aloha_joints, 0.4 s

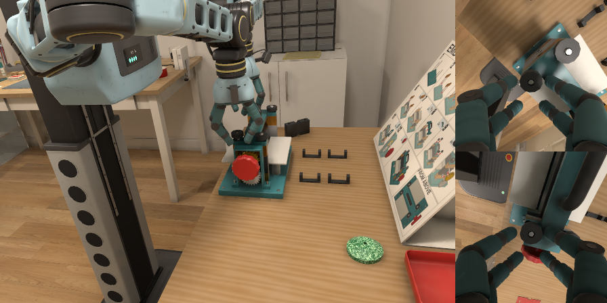R joints 110 39 -113 123 -82 73 -117, 371 -106 945, 0 0 -100, 96 29 0, 33, tips 19 -25 131, 19 24 131, -19 20 130, -19 -18 130. L joints 87 35 -91 123 -93 89 46, 353 67 944, 0 0 -100, 74 -67 0, 33, tips 18 25 131, 19 -25 131, -19 -19 129, -19 19 130. Torso joints 693. Base. Camera 546 -757 1257, -26 85 -46, 96 24 -10
[1.525, 0.611, -1.581, 2.147, -1.628, 1.560, 0.803, 0.30, 0.018, 0.025, 0.131, 0.019, -0.025, 0.131, -0.019, -0.019, 0.129, -0.019, 0.019, 0.130, 1.927, 0.684, -1.977, 2.153, -1.431, 1.275, -2.046, 0.30, 0.019, -0.025, 0.131, 0.019, 0.024, 0.131, -0.019, 0.020, 0.130, -0.019, -0.018, 0.130, 0.693, 0.000, 0.000, 0.000]

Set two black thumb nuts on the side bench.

[1.538, 0.679, -1.592, 2.196, -1.618, 1.550, -0.227, 0.31, 0.018, 0.025, 0.131, 0.019, -0.026, 0.131, -0.019, -0.024, 0.130, -0.019, 0.025, 0.131, 1.985, 0.668, -2.023, 2.210, -1.415, 1.231, -0.980, 0.31, 0.019, -0.026, 0.131, 0.019, 0.025, 0.131, -0.019, 0.025, 0.130, -0.019, -0.024, 0.131, 0.693, 0.000, 0.000, 0.000]
